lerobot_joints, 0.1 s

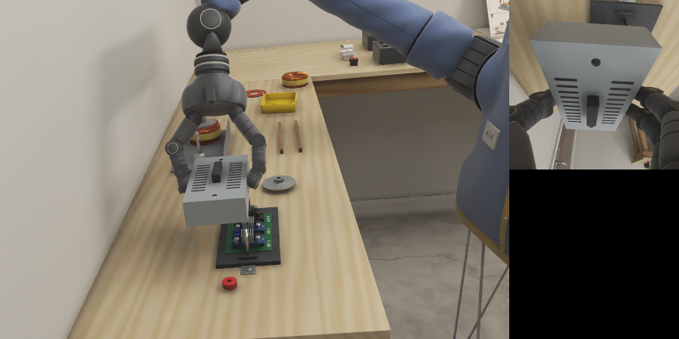R joints 126 32 -105 110 -51 28 13, 710 61 115, 8 49 -87, -98 18 1, 91, tips 0 -59 177, 15 54 178, -15 54 178. Torso joints 445. Camera 756 906 494, -11 -91 -40, -98 16 -9
{"j1.pos": 125.8, "j2.pos": 32.1, "j3.pos": -104.8, "j4.pos": 110.2, "j5.pos": -50.6, "j6.pos": 27.7, "j7.pos": 12.6, "grip.pos": 59, "thumb_x.pos": 0.0, "thumb_y.pos": -58.9, "thumb_z.pos": 176.8, "index_x.pos": 15.2, "index_y.pos": 54.1, "index_z.pos": 178.1, "middle_x.pos": -15.2, "middle_y.pos": 54.3, "middle_z.pos": 178.0, "t1.pos": 444.7}

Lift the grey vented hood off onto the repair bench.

{"j1.pos": 124.7, "j2.pos": 30.4, "j3.pos": -106.9, "j4.pos": 103.0, "j5.pos": -50.9, "j6.pos": 30.0, "j7.pos": 7.0, "grip.pos": 50, "thumb_x.pos": 0.0, "thumb_y.pos": -42.4, "thumb_z.pos": 175.9, "index_x.pos": 15.2, "index_y.pos": 40.5, "index_z.pos": 177.2, "middle_x.pos": -15.2, "middle_y.pos": 41.8, "middle_z.pos": 177.2, "t1.pos": 445.5}
